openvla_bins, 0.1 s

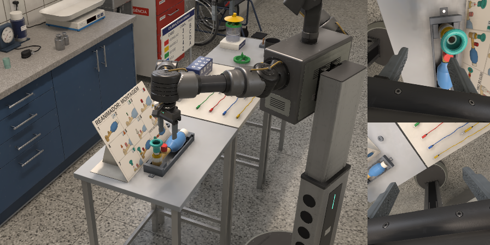R 186 -510 2287, 0 86 51, 71 -36 60, 110. L -66 42 1996, -1 86 52, -71 -37 60, 69. Camera 1265, 0 -86 -51

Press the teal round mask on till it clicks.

128 128 128 128 128 128 255 129 128 127 128 128 128 160
